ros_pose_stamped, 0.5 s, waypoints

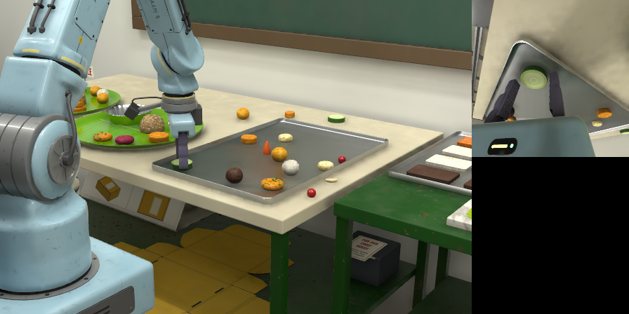R 477 122 25, 0 0 -100, 65 76 0, 53. Camera -417 -755 435, 73 60 -32, 63 -77 0
pose: {position: {x: 0.4770, y: 0.1217, z: 0.0250}, orientation: {x: 0.347, y: 0.938, z: 0.000, w: 0.001}}
gripper: {position: 0.0526}

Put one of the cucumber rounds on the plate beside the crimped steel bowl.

pose: {position: {x: 0.4750, y: 0.1190, z: 0.0189}, orientation: {x: 0.346, y: 0.938, z: 0.000, w: 0.001}}
